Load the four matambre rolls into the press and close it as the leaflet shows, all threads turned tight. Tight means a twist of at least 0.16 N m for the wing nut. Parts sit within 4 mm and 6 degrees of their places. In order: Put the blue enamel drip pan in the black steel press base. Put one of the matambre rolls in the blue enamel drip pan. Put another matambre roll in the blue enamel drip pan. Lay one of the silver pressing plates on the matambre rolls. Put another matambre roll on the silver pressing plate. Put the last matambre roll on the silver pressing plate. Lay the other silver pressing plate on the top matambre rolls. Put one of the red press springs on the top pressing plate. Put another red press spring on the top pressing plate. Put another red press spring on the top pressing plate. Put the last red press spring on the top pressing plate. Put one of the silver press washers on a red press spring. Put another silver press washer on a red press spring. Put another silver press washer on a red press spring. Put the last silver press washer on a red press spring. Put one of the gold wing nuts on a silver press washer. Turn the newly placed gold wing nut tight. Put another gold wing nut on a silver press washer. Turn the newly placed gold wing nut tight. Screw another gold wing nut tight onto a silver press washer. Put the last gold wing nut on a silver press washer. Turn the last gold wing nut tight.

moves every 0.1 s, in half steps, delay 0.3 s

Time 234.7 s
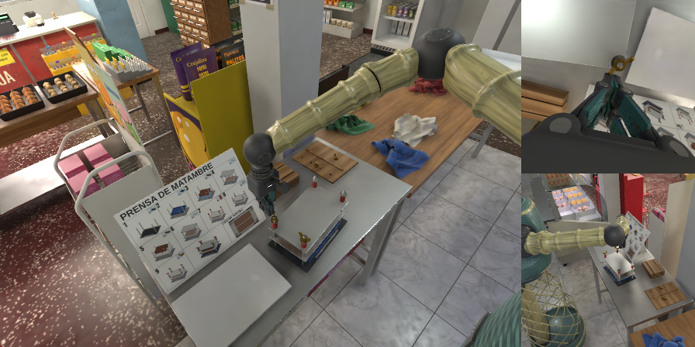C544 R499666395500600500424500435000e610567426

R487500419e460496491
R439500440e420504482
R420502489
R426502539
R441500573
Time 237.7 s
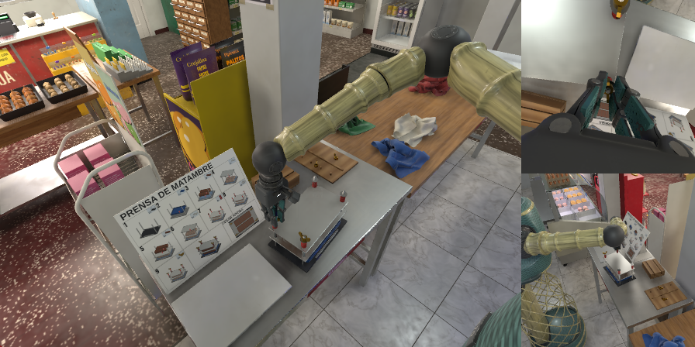C544 R501667385500600500424500435012e606567424

R500500500500524500500
R500500500500542500500
R501500498500532500500
hold
hold
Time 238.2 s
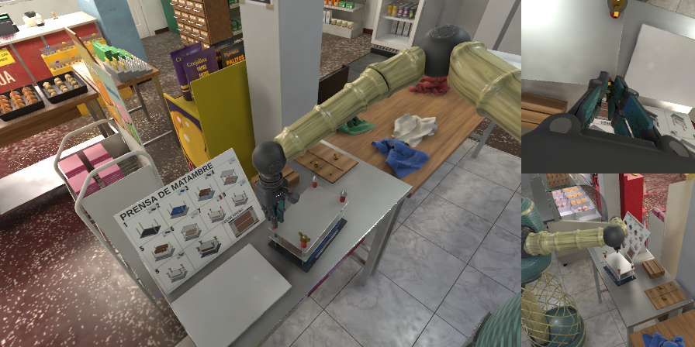C544 R501667385500600500417500444011e606567424

R499500497500502500517
hold
R500500500
hold
R500494500500500500490
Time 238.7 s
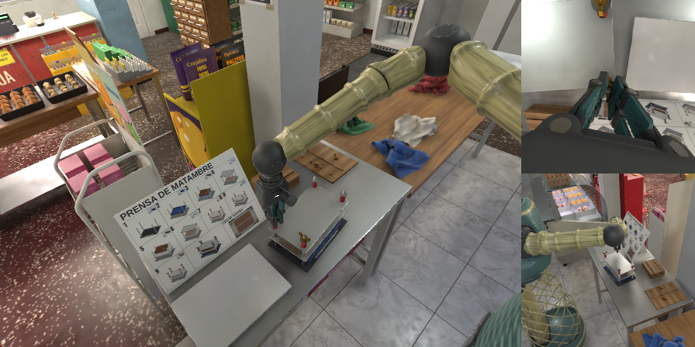C544 R500667384500600499412500452025e606566424

R500474500e506492501
R503454504500496500500e515480501
R515448523500486500500e529480504
R529452548500478500500
R543468574500470500500
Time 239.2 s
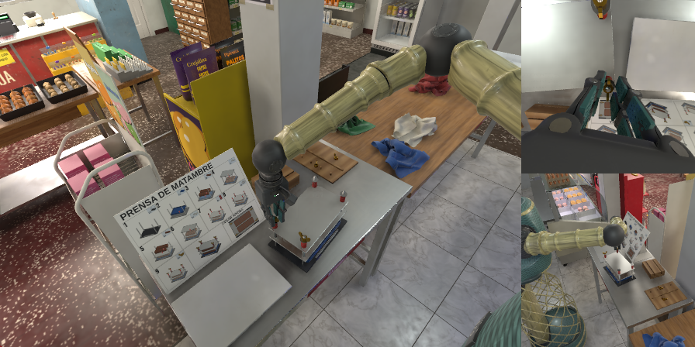C544 R501663385500600499412500452018e608564425

R554486588500464500500
R558498592500462500500
R557504592500460500500e578516510
R557508592500456500500
R557512592500454500500
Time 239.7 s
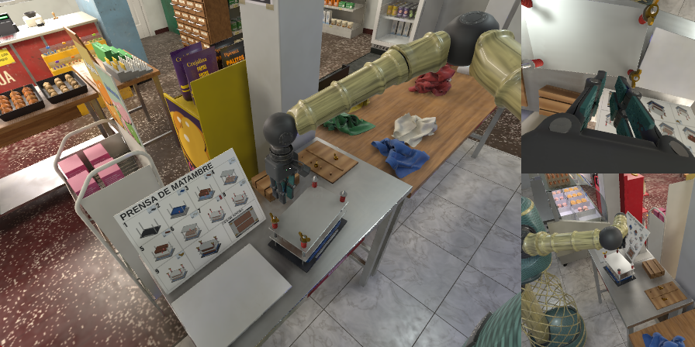C544 R511655402500600500428500431018e626562427

R557514592500454500500
R557516592502452501500
R556516589502452501500
R555518591502452501500e547522499
R555520591500452500500e546524499
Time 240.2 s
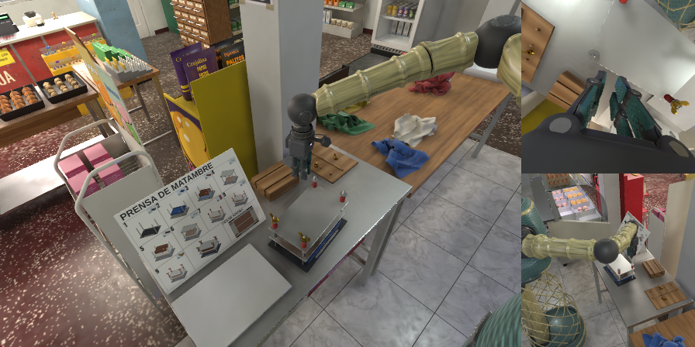C544 R527658428500600499463499407018e645567429

R556520589500452500500e539520498
R554520588502452501500e538516497
R554522588502452501500e530518498
R556524589503452499500
R554526588503452499500
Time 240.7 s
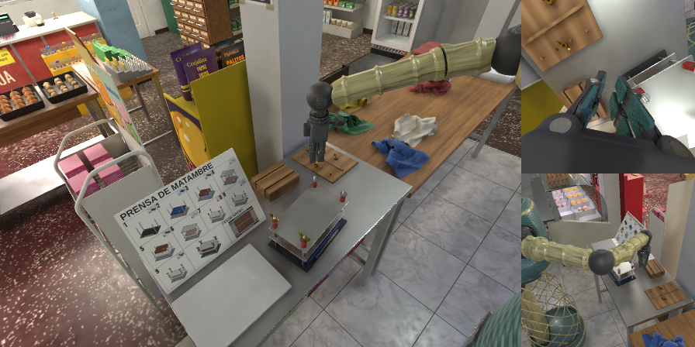C544 R543663454500600499509499400018e657572428

R554528588502454501500
R554530588500456500500
R555534586500458500500
R551540584502460501500
R546550577502464501500
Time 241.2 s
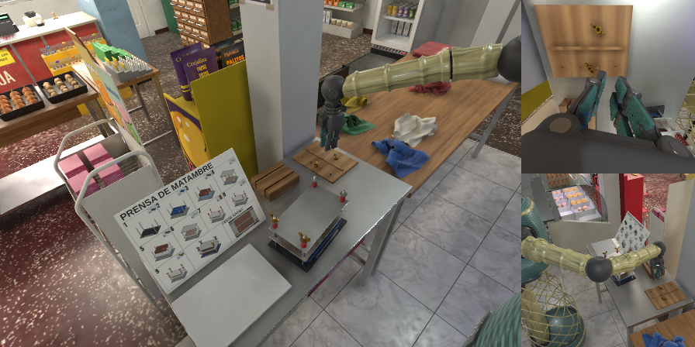C544 R558671479500600499551500414018e661577428

R541558566503468499500
R527560540503476499500
R510552516503486499500
R499530502
hold
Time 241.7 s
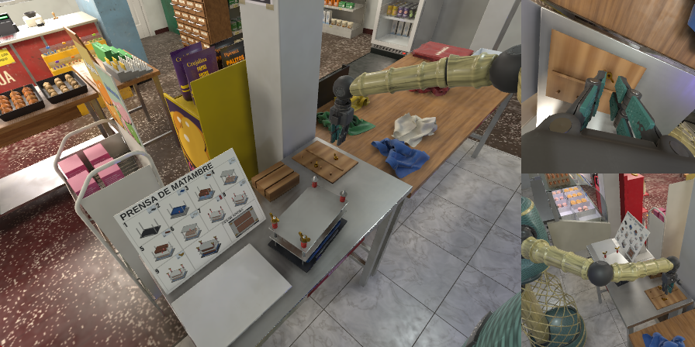C544 R572684500500600499577499436018e658585428

hold
hold
R498498495500490500500
R496498491500480500500e504506500
R494502490500472500500
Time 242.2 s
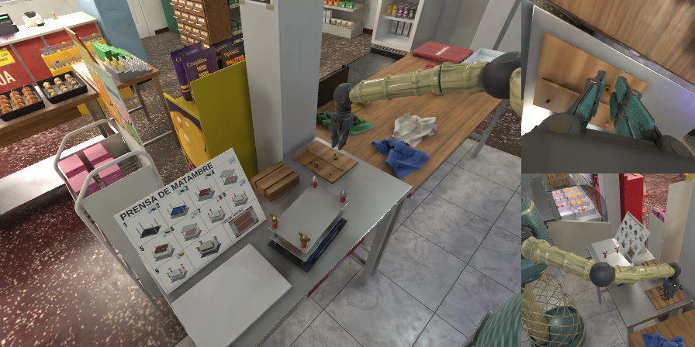C544 R572690501500600500579500439018e657587428

R495506488499468502500
R493506487499466502500
R495508488500468500500
R494508490500468500500
R496510491500466500500
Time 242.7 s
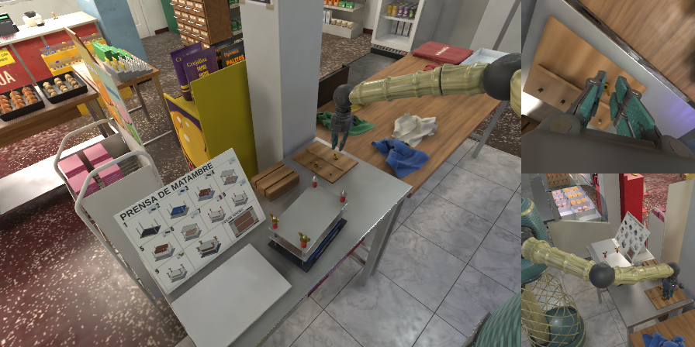C544 R571691499500600500591500459018e658588428

R496510491500466500500
R496510491500466500500
R496510491500468500500
R498510490500468500500
R497512492500468500500
